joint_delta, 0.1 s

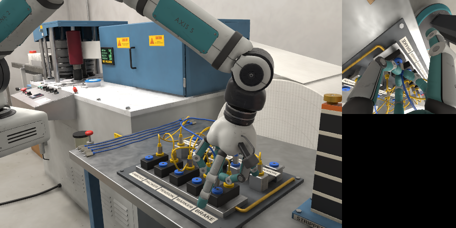R joints 73 47 79 9 68 -151, 258 -541 885, 6 27 -96, 27 92 28, 10, tips 0 -5 132, 90 -29 144, 11 15 132, -10 13 132, -95 -31 143. Torso joints 654. Base. Camera -289 -756 1189, 82 50 -26, 51 -86 -3

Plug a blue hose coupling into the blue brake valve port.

R500500500500500500490t500502498i501500500m497497498r503497498l496499496 B500500500
